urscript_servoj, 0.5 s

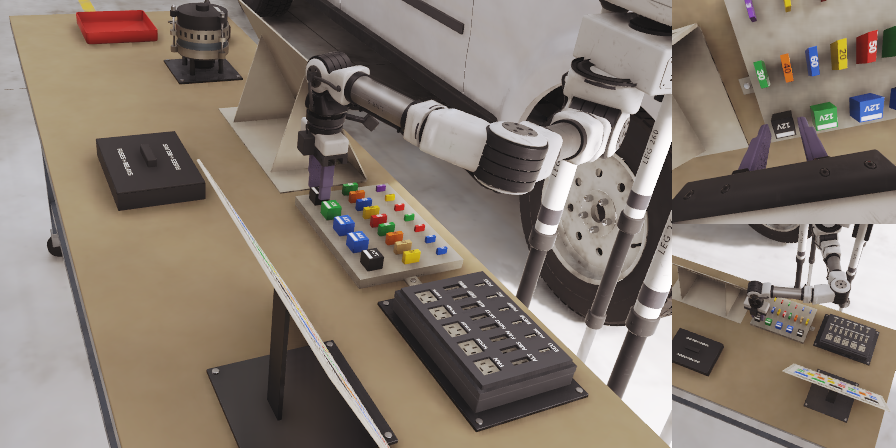R joints -32 98 86 105 81 91 107, 697 -175 32, -1 0 -100, 0 100 0, 38. Torso joints 588. Base. Camera 1222 896 687, -40 -75 -52, -90 42 9
servoj([-0.5625, 1.7099, 1.5093, 1.8330, 1.4139, 1.5925, 1.8656])
rq_move(167)
set_torso([0.588])
set_base([0.000, 0.000, 0.0000])

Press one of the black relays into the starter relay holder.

servoj([-0.5628, 1.7004, 1.5223, 1.8386, 1.4279, 1.5820, 1.8630])
rq_move(255)
set_base([0.000, 0.000, 0.0001])
